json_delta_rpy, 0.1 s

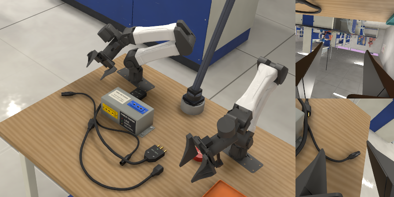R 273 -316 126, 90 16 -40, 40 -66 63, 75. L 348 299 100, 89 -23 -40, 27 96 4, 75. Camera 1180 922 1234, -55 -55 -63, -74 67 6

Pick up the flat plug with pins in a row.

{"left": {"position": {"x": 0.7, "y": 0.0, "z": -1.3}, "rotation": {"roll": -0.1, "pitch": 0.5, "yaw": 0.0}}}
